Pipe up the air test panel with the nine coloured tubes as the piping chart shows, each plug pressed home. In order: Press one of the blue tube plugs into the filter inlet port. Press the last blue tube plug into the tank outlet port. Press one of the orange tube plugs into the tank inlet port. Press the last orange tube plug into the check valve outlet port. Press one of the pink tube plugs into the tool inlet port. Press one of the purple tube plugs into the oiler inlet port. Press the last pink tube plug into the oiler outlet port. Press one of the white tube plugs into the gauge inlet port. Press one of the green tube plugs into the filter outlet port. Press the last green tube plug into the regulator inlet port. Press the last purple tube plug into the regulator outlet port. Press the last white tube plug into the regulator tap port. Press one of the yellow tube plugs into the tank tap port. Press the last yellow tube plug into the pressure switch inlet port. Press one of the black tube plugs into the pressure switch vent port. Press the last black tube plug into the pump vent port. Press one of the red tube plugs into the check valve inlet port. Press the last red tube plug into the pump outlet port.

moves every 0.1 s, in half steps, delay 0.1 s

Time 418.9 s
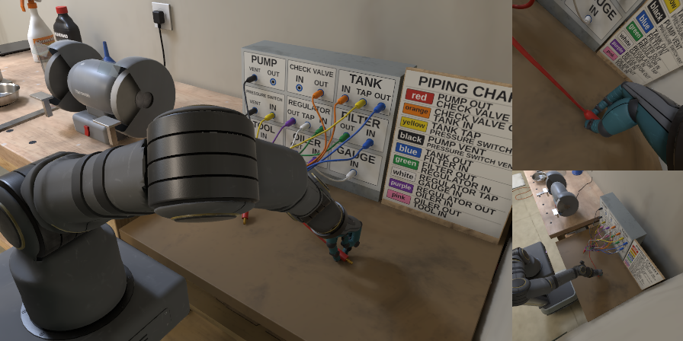C530 R537633396504600503585495553002t513527604i513547605m506536554e485541322

R465476496500546500500m500501499e495496496
R453482497500558500500e502498503
R447488495500564500500
R445494495500566500500
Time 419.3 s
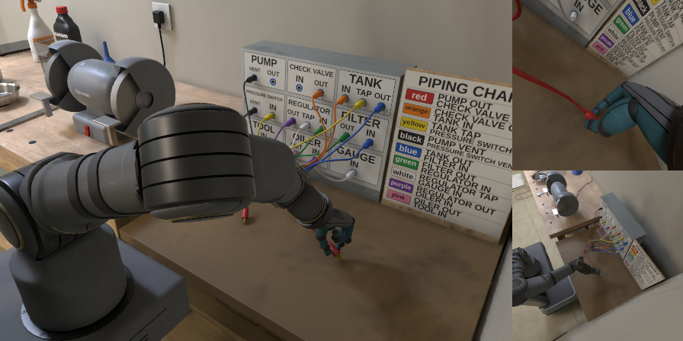C530 R531629396505600502596495528003t513527604i513547605m506537553e485541322

R445496495498568501500
R445498495498568501500e525508548
R445498495498570501500e528514551
R445500495498568501500e529522553
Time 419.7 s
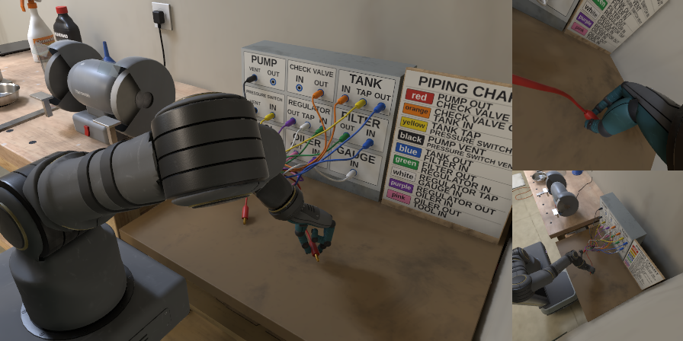C530 R522628394505600500599495489003t513527604i513547605m506537553e489541329

R445500495498568501500e527522554
R446500496498568501500e526524552
R446500496498570501500
R445500495498570501500
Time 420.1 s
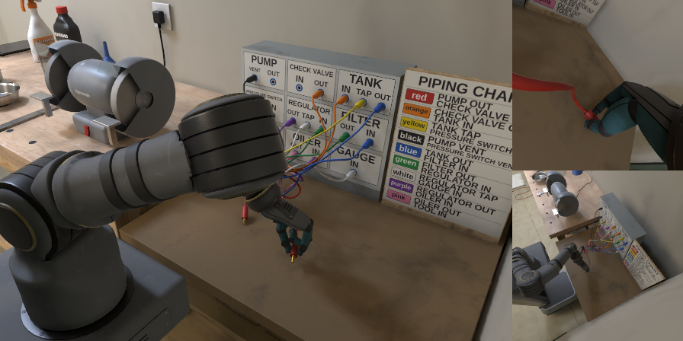C530 R512628393505600499587495451003t513527604i513547605m506537553e493545338

R445500495498568501500e513510554
R445500495498568501500e503492557
R446500496498568501500e498480556
R448502497499566503500e498488546
